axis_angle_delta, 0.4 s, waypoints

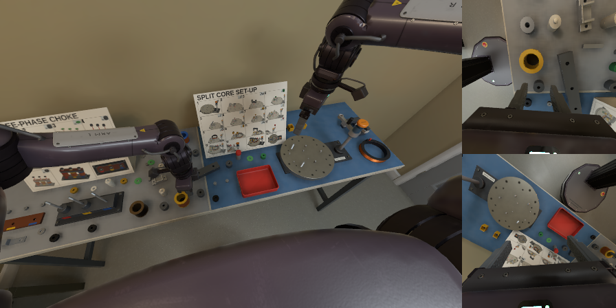R 465 -353 313, 0 0 -100, -63 78 0, 110. L 430 69 93, 0 0 -100, 99 -12 0, 44. Base. Camera 127 -19 710, 55 -14 -82, -24 -97 0

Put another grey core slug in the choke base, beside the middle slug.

right position: 0.0 0.0 0.0
left position: -0.4 -2.9 -0.7; rotation: -0.07 -0.08 -0.99 0.6
base: 0.0 0.0 0.0
